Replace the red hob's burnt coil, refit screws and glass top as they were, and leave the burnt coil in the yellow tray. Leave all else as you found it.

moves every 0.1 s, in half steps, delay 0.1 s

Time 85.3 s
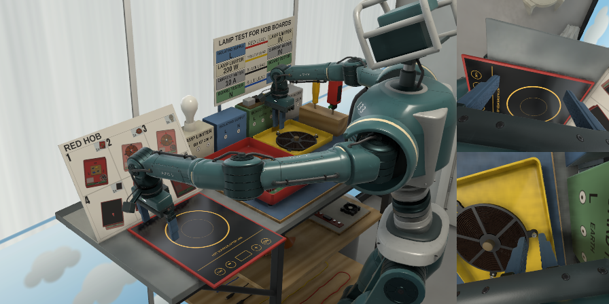C528 R545737750500600500428500570020e606667709 L453724557512598513428500570110e506653507

R498518500
R498522500
R500518500
R500514500
R500512502
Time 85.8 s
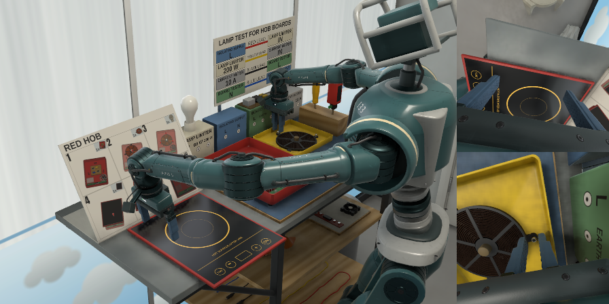C528 R545742750500600500428500570020e604669708 L453724557512598513428500570110e506653507

hold
hold
hold
R500500500500500500480
hold
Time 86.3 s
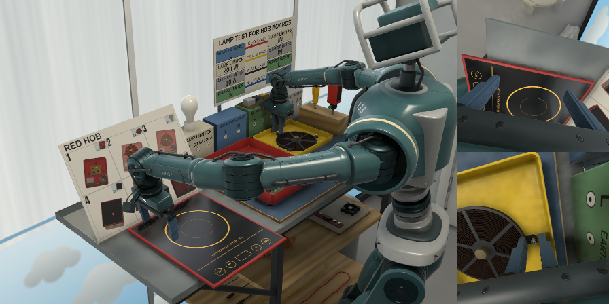C528 R545743750500600500428500570016e604669708 L453724557512598513428500570110e506653507

hold
hold
hold
hold
hold
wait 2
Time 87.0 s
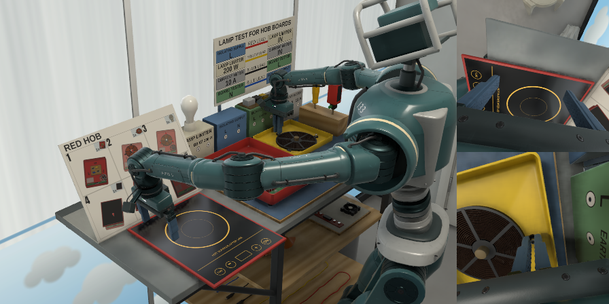C528 R544743750500600500428500570007e604669708 L453724557512598513428500570110e506653507

R500490500
R500476500
R500450500
R498432496
R485430479
R470444460500500498500
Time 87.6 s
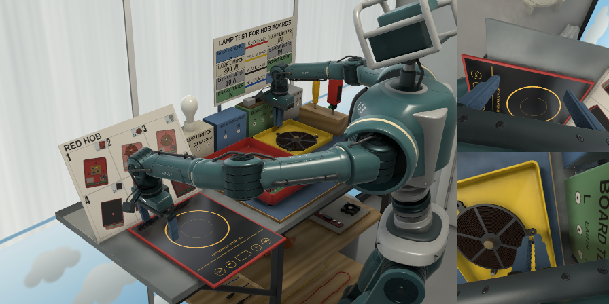C528 R544731750499600500428500570007e607664710 L453724557512598513428500570110e506653507

R453468437
R440490419
R435500412e469496488
R435502410e461498486
R435500410e453496483
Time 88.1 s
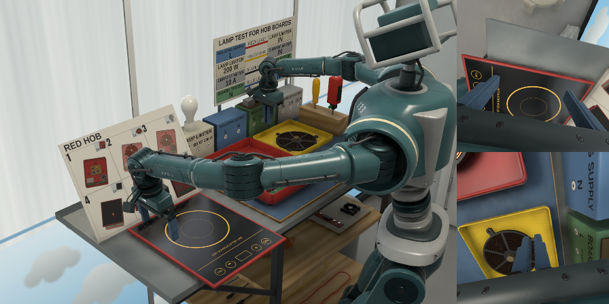C528 R530725730501600500428500570007e600662707 L453724557512598513428500570110e506653507

R433500410e453500477
R433500412
R435500412
R437502412
R437502414
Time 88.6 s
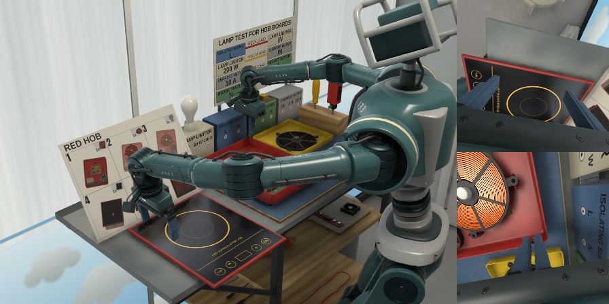C528 R512726706501600500428501570007e585662700 L453724557512598513428500570110e506653507

R442508423500500502500
R453516435
R474530463
R491538487
R498526500
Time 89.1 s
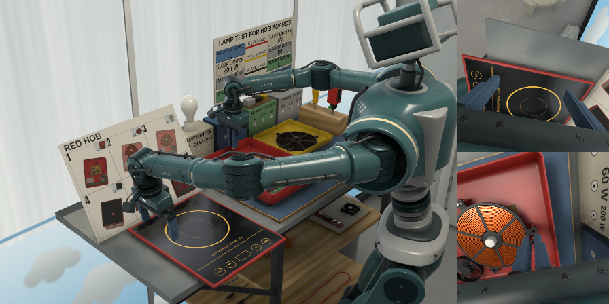C528 R501731690500600500428500570007e575666692 L453724557512598513428500570110e506653507

R500510500
hold
hold
R502504502
R502508502502498500500
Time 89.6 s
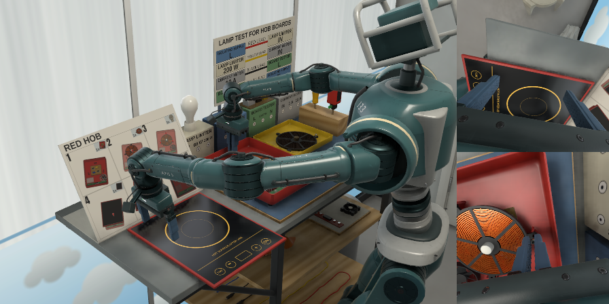C528 R501733690500600500428500570007e575666692 L453724557512598513428500570110e506653507

R502510500
R502508500
R502508500
R500510500
R500510500
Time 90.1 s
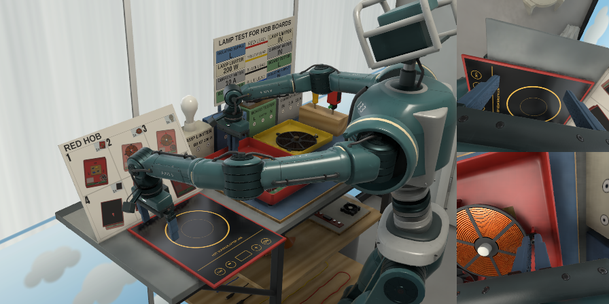C528 R501735690500600500428500569007e575667691 L453724557512598513428500570110e506653507

R500512500
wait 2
R500508500
R500504500
R502504500
R502506500
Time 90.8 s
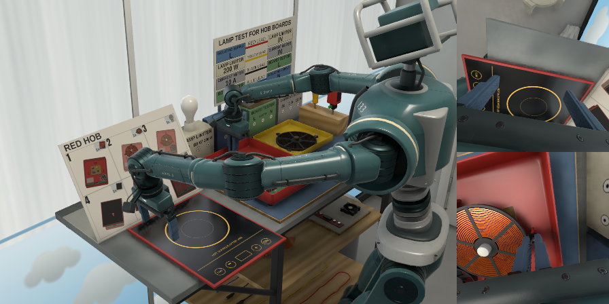C528 R501735690500600501428499569007e575667692 L453724557512598513428500570110e506653507

R502508500
R502512500
hold
hold
R504506498
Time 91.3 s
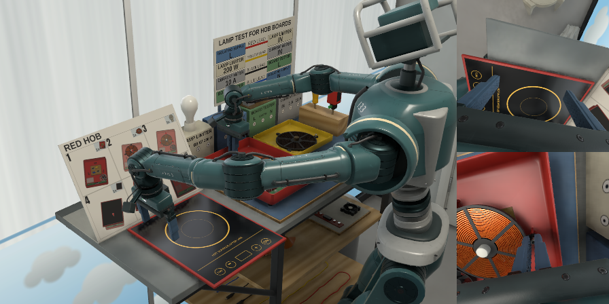C528 R501736691499600500428499569007e575668691 L453724557512598513428500570110e506653507

R504496498
hold
R502496498
R500500496
R500504496
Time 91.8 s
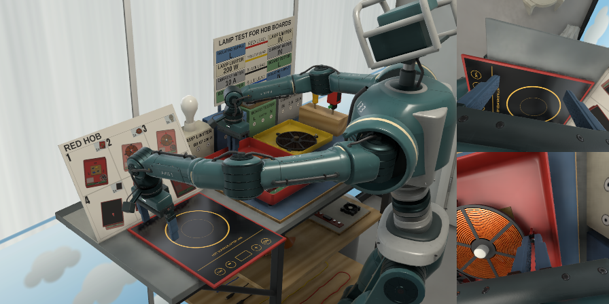C528 R501736691500600501428499569007e575668691 L453724557512598513428500570110e506653507

hold
hold
R500500498
R502496498
hold
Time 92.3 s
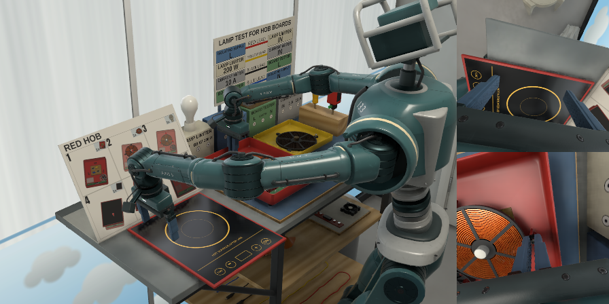C528 R501736691500600501428499569007e575668691 L453724557512598513428500570110e506653507

R502496500
R500500500
R500504500
hold
hold
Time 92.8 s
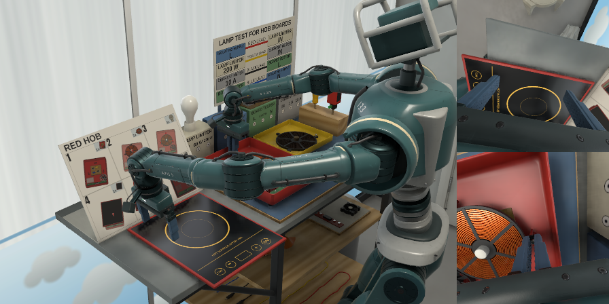C528 R501736690499600500428499569007e575668691 L453724557512598513428500570110e506653507

R504504502
hold
R502504500500500498513
hold
hold
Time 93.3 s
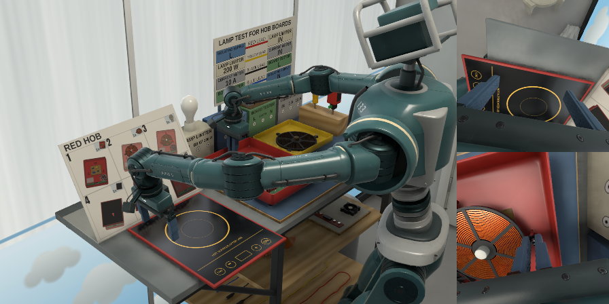C528 R501737691500600500428500569018e575668691 L453724557512598513428500570110e506653507

hold
hold
hold
hold
R500478500
R504458502
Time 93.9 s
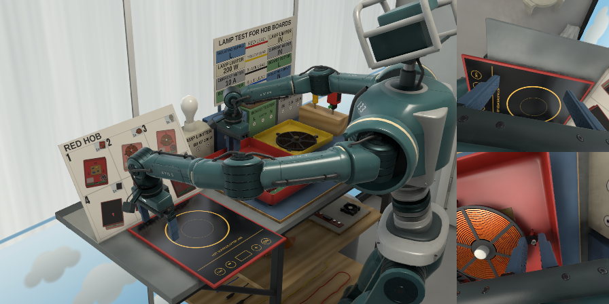C528 R501736691501600500428500569020e575667691 L453724557512598513428500570110e506653507

R521454515
R543464528
R566480546
R581494557
R589502561
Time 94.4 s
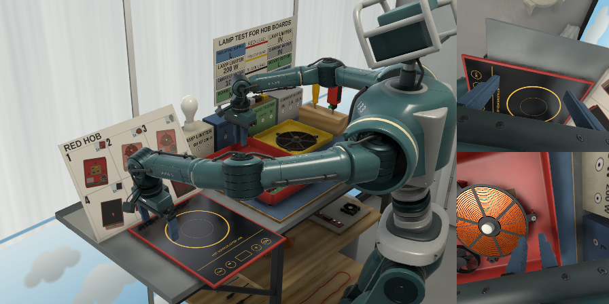C528 R512727698500600501428500569020e589663702 L453724557512598513428500570110e506653507

R589502559
R591502559
R591502559498502500500
R591502559
R591502559
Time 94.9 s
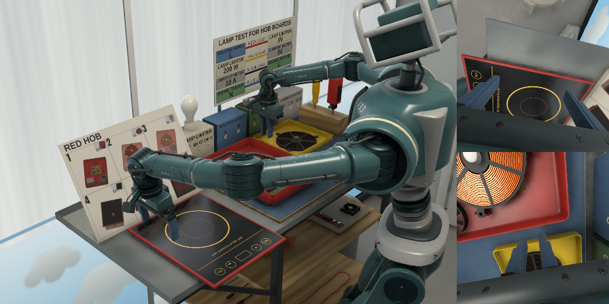C528 R536728714499600500428499570020e613662711 L453724557512598513428500570110e506653507

R589502559
R589502561
R589502559
R589500559
R589500559
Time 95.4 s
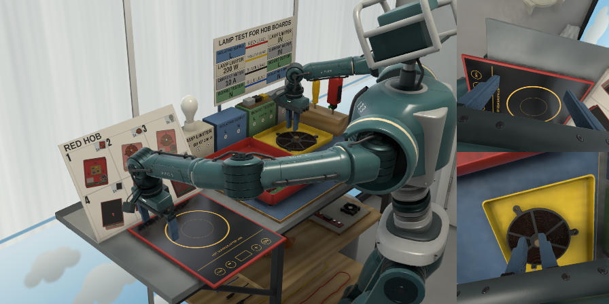C528 R560728730499600500428499570020e634660712 L453724557512598513428500570110e506653507

R589504559
R579514552
R564524544
R539538524
R514544509500500498500
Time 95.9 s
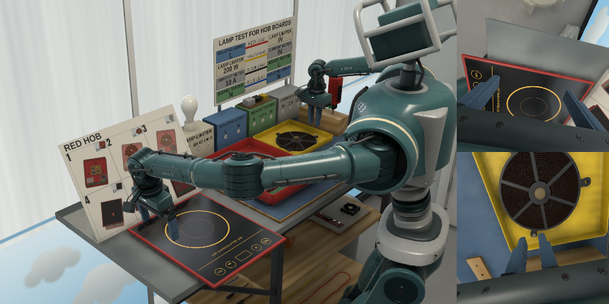C528 R581733744499600500428499570020e646658710 L453724557512598513428500570110e506653507

R502530500
R498510500
hold
R500500500
R500502500
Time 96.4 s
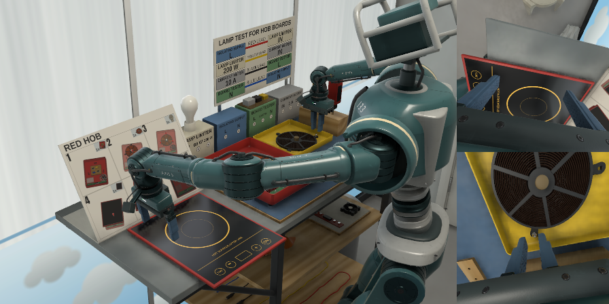C528 R581737744500600500428500570020e644659711 L453724557512598513428500570110e506653507

R500510502
R498516502
R498518502498500502500
R498518500
R500516500
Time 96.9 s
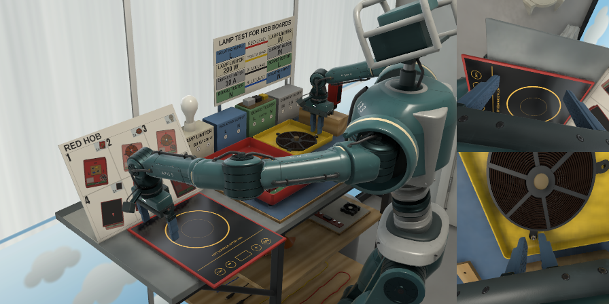C528 R581741745500600499428500570020e643660711 L453724557512598513428500570110e506653507

R500512500
R500506500
hold
hold
R500500500500500500480
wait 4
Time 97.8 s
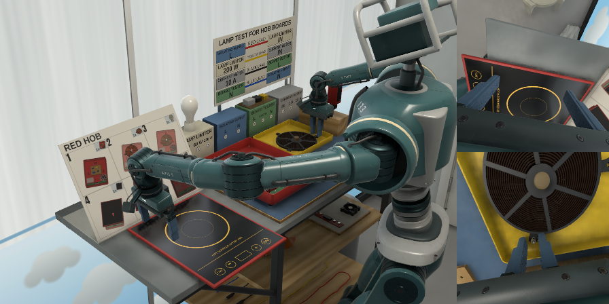C528 R581742745500600499428500570018e643661711 L453724557512598513428500570110e506653507

hold
hold
hold
hold
hold
R500488500
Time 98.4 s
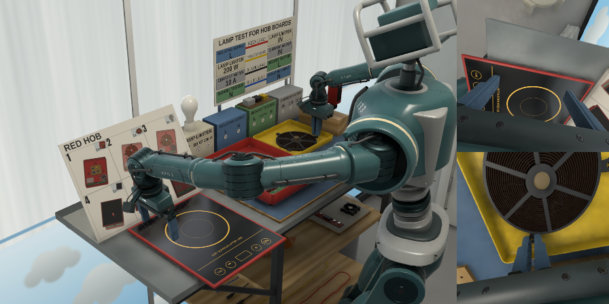C528 R581742745500600499428500570007e642661711 L453724557512598513428500570110e506653507

R500474500
R500450500
R496432496
R483432479
R468448458
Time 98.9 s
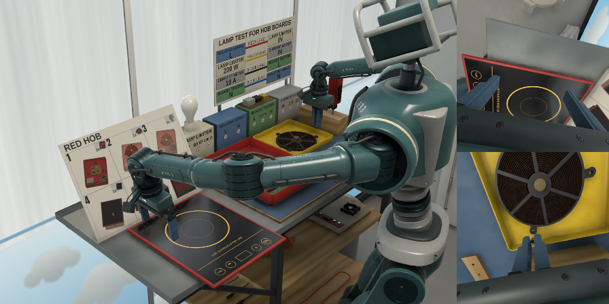C528 R580729743499600500428500570007e646658710 L453724557512598513428500570110e506653507

R451472435
R440490419e471498508
R435500410e462500508
R435500412500500500500e454504507
R435502412e448504507
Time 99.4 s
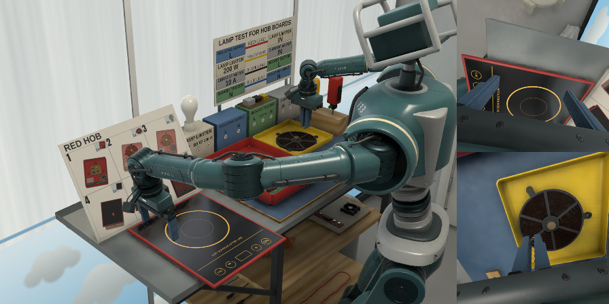C528 R564725722500600500428500570007e638658712 L453724557512598513428500570110e506653507

R435500410500500500500e440508505
R435500410e436510502
R435500410e432506500
R433500412e426508496
R435502414e424508492
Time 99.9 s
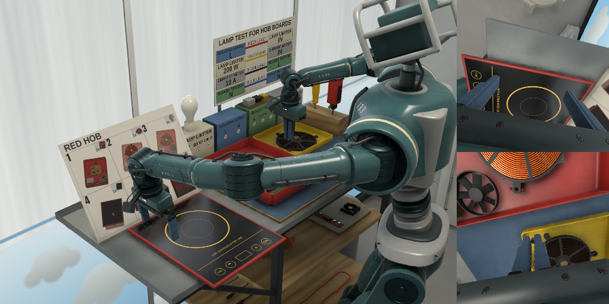C528 R547725698500600500428500570007e619660712 L453724557512598512428500570110e506653507

R444510425500500500500e431512488
R457520440e443514487
R476532465
R491538487
R500526500
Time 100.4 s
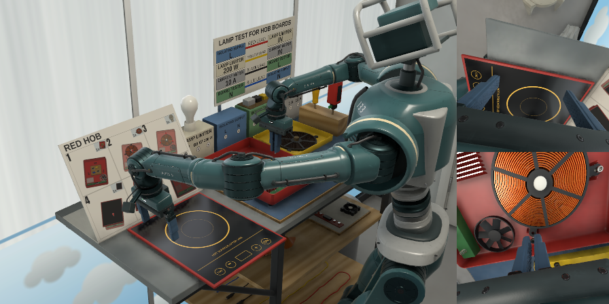C528 R537732685500600500428501570007e607664709 L453724557512598513428500570110e506653507

R500510502
hold
R500500500
hold
R502504500502500500500
R502508500
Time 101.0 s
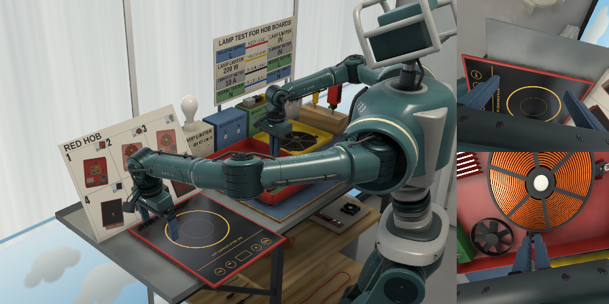C528 R537733685500600500428500570007e607664709 L453724557512598513428500570110e506653507

R502510500
R500510500
R500510500
R500510500
hold
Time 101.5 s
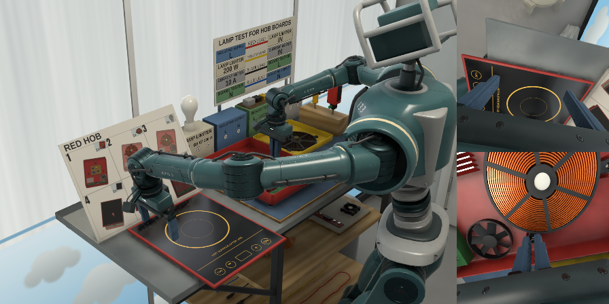C528 R537736685500600500428500570007e607666709 L453724557512598513428500570110e506653507

R500502500
hold
hold
R502502500500500500513
hold
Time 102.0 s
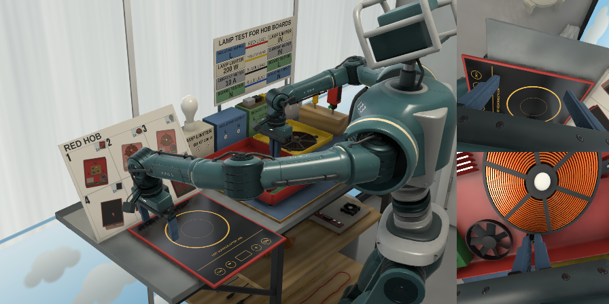C528 R537736685500600501428500570012e607666709 L453724557512598513428500570110e506653507

R500500500
hold
hold
hold
R500478500
R500456502
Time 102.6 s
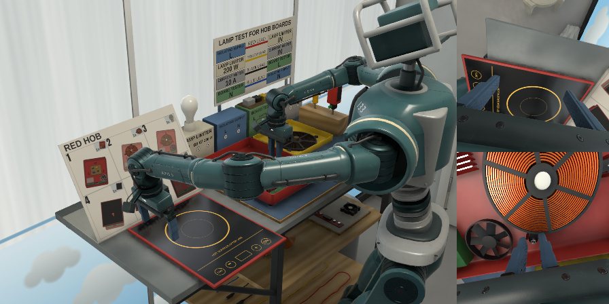C528 R537735685500600500428500570020e607665709 L453724557512598513428500570110e506653507

R506450506500508502500
R515458511502518504540
R523468519502528508540
R527474524502534508540
R529480524502536508540
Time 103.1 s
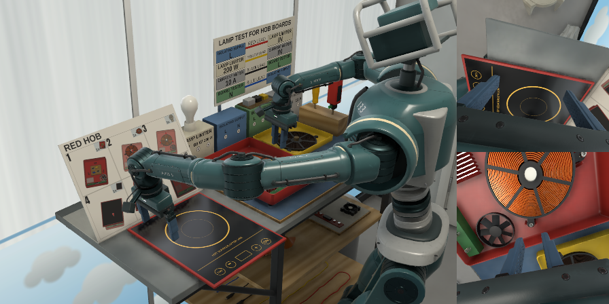C528 R542724689495600502443496582039e615661712 L453724557512598513428500570110e506653507

R529480524502536508540
R531480526501536510540
R531480526501536510533
R531482526502536508500
R529480526502536508500
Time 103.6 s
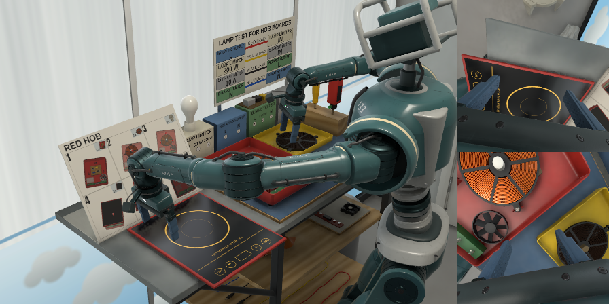C528 R550719695488599506474491596084e629659713 L453724557512598513428500570110e506653507

R529480524502536508500
R531482526502536508500
R533484528502536508500
R533484528501536510500
R533486528501536510500
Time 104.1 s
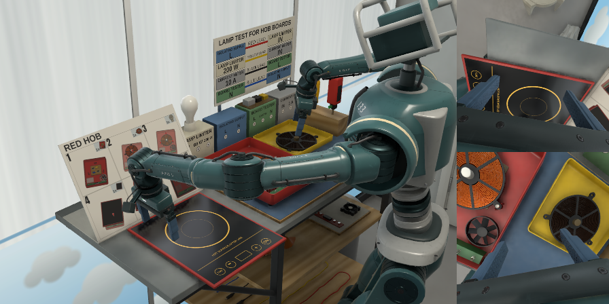C528 R558714703483598512509489599090e641657711 L453724557512598513428500570110e506653507

R533488528502536508500
R533488528502534508500
R534488530503534510500
R548488543507528516500
R561488557511520525500
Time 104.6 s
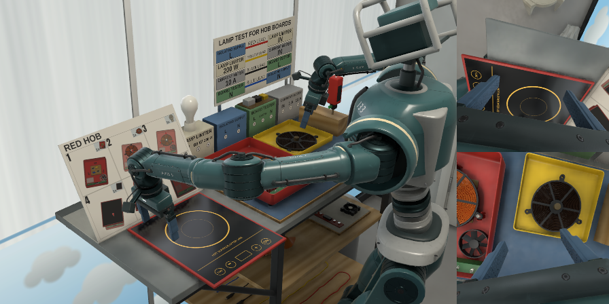C528 R570710713475594523542489590090e656655707 L453724557512598513428500570110e506653507

R568492566512516529500e613488440 Le498500500
R572496570514516531500e608492432
R572500572514516531500e600492425
R574502572514514531500e584490425
R574506572516514531500e572496426
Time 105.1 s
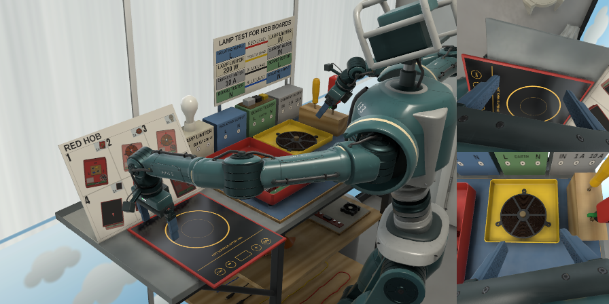C528 R588709730456582537555492583090e683652689 L453724557512598513428500570110e506653507

R570504576516516531500e554502437
R566502580514516531500e541508448
R561502584514514531500e524512465
R550502575513512525500e513512481
R539500560511510519500e509510490
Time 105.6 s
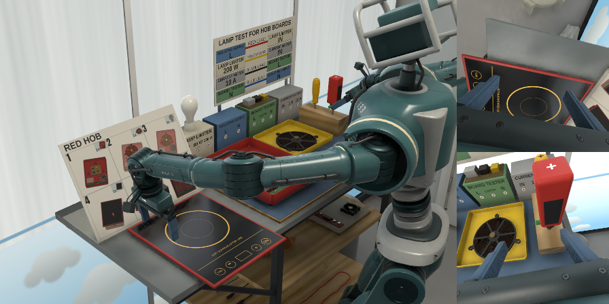C528 R605710753442560555568499573090e692653677 L453724557512598513428500570110e506653507

R520500533505506512500e500506496
R507500510e500498500
hold
R500498500
hold
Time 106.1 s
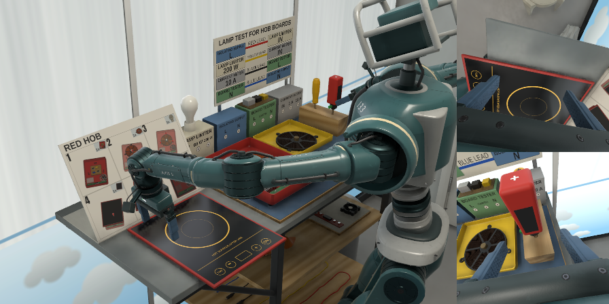C528 R607710756441557557569500572090e692653677 L453724557512598513428500570110e506653507

R498502502
R487512513
R477524525
R468532532
R468534536
R472532535502500498500
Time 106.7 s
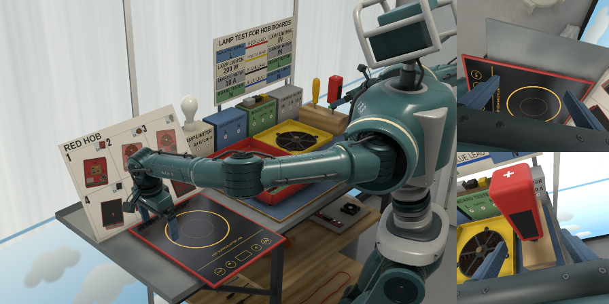C528 R601716762441557557569500572090e686658685 L453724557512598513428500570110e506653507

R478528531
R493516526
R507506518
R515500515
R515500513
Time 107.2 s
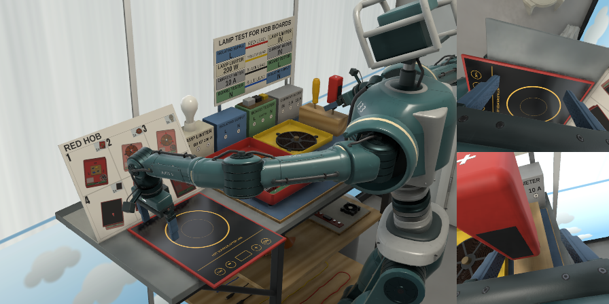C528 R600720768441557557569499572090e682657690 L453724557512598513428500570110e506652507

R510500509
hold
hold
hold
R491496487
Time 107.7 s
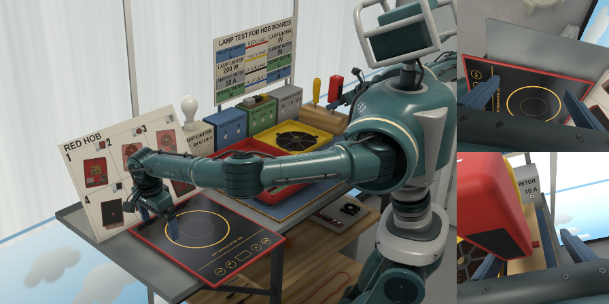C528 R601720769441557557569499572090e681656691 L453724557512598513428500570110e506653507

R481490477
R485474473
R495460478498502498500
R503454486490502491500
R502456492483500483500
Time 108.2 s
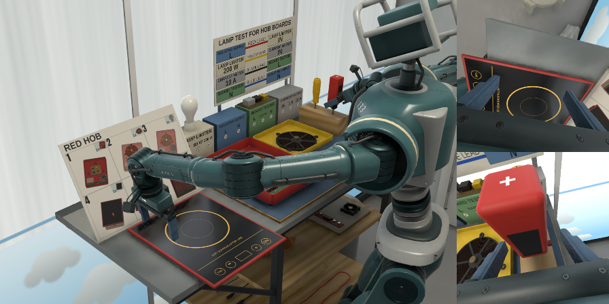C528 R599712764443560556570499571090e685656687 L453724557512598513428500570110e506653507

R500456496477498477500
R498456498473500474500
R500464500473500474500
R498476500473500472476
R500488500473500472500
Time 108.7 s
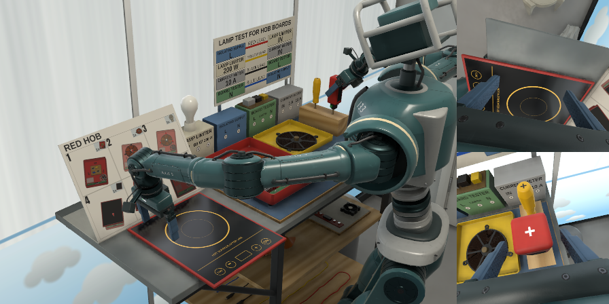C528 R599703763458581541570500572090e678651693 L453724557512598513428500570110e506653507

R500498500473500472500
R500504500473500472500
R500508500473500472500
R500510502473502472500
R500510502475502473500
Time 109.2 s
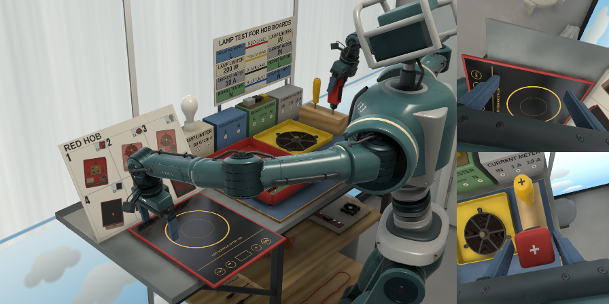C528 R599703763482597516570501572066e664653704 L453724557512598513428500570110e506652507

R500510500475500473500
R500510500475500473500
R498506500485500483500
hold
hold
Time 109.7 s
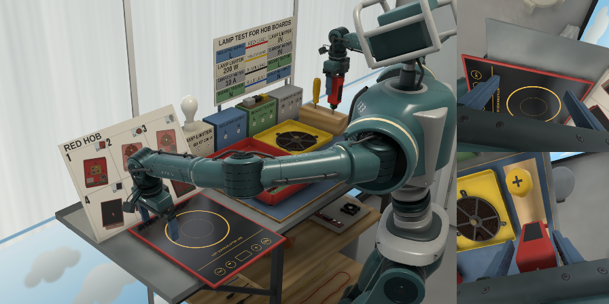C528 R598706764500600500570500572066e650655709 L453724557512598513428500570110e506652507

R502500500500500500500
hold
hold
R502498502
R506496506500500500460
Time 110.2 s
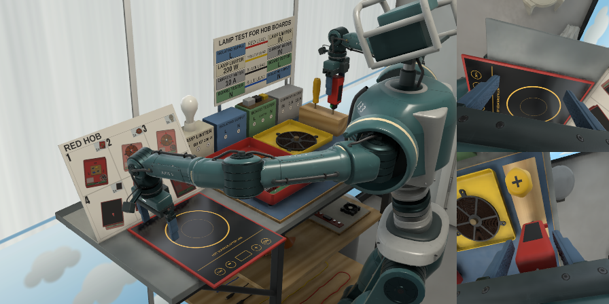C528 R599705764500600500570500572066e650655709 L453724557512598513428500570110e506653507

R504496506500500500460
R500498502500500500460
R500500500500500500460
R500500500500500500460
R502500502502500500490
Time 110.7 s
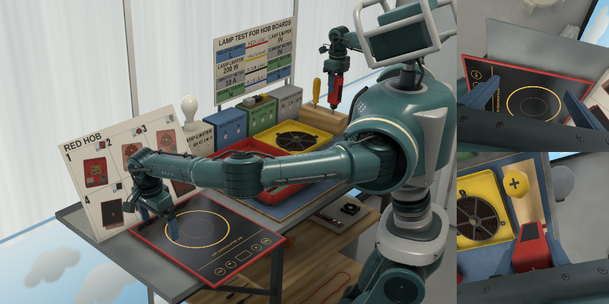C528 R599705764500600499570501572042e650655709 L453724557512598513428500570110e506653507

R502500502502500498490
R502500502502500498490
hold
hold
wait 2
R502476502
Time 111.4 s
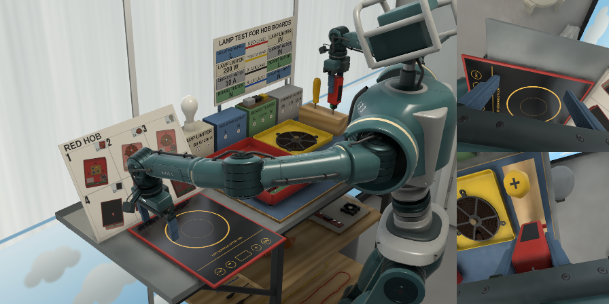C528 R599705764500600500569501572042e650655709 L453724557512598513428500570110e506653507

R502450502
R502426500
R500418500
R494418498
R484424491
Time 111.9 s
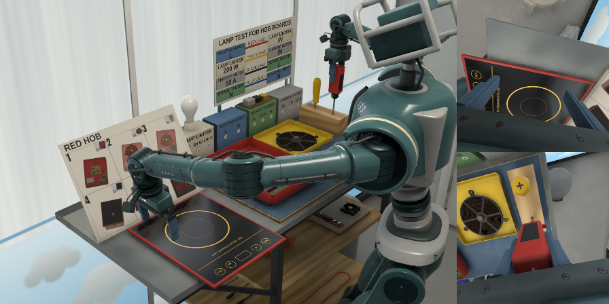C528 R599690764500600500569500572042e647653710 L453724557512598513428500570110e506652507

R458446470
R433472448
R417492437
R415498435
R413500435e464496506 Le502500500
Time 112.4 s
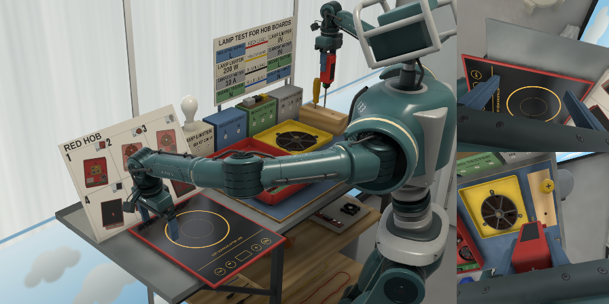C528 R584680753500600501569499572042e640653712 L453724557512598513428500570110e506653507

R414502433
R416502433
R415502435
R415500437
R415500435
